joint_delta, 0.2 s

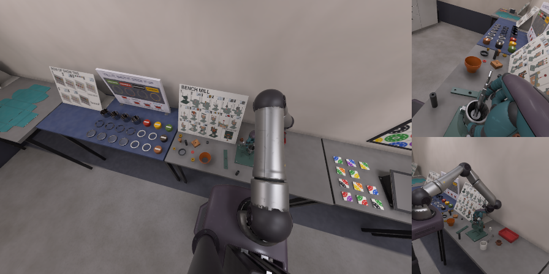R joints -9 70 -36 82 -117 -91 46, 456 1 957, -43 6 -90, -2 100 8, 24, tips 15 19 124, 15 73 125, 6 45 63, -10 43 56, -22 41 51. Torso joints 846. Base. Camera 9 172 1716, 50 14 -85, 26 -97 0

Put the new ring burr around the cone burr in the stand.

R502508503496503504498485t501511498i501489498r500500500l501499501
